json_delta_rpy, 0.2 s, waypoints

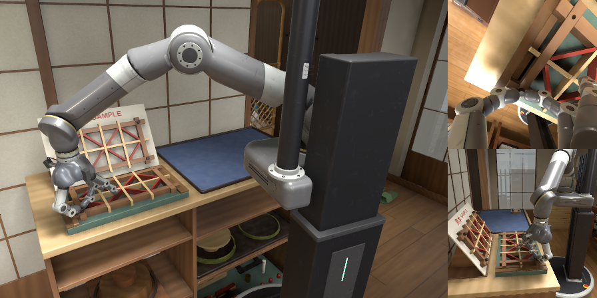R 265 653 858, 5 -4 -100, 67 -74 6, 6, tips 0 -17 158, 30 112 167, 0 12 160, -30 113 166. Base. Camera -650 575 1432, 84 -36 -41, -38 -93 3

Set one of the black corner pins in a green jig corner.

{"arm": {"position": {"x": 0.0, "y": 0.3, "z": -0.3}, "grip": 0.06, "thumb": {"thumb_x": 0.0, "thumb_y": -2.0, "thumb_z": 0.0}, "index": {"index_x": 0.0, "index_y": -2.1, "index_z": 1.9}, "middle": {"middle_x": 0.0, "middle_y": 2.0, "middle_z": 0.0}, "ring": {"ring_x": 0.0, "ring_y": -2.2, "ring_z": 1.9}}, "base": {"forward": 0.1, "left": 0.0, "turn_left": 0.0}}
